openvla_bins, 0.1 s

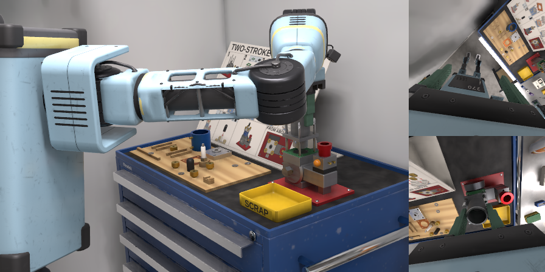R 215 -40 1442, 6 95 29, 55 22 -80, 42. L -300 -370 1547, 6 95 30, 93 6 -37, 110. Base. Camera 558, -6 -95 -29

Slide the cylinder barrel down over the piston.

128 129 128 128 128 128 69 128 128 128 128 128 128 255 128 128 128
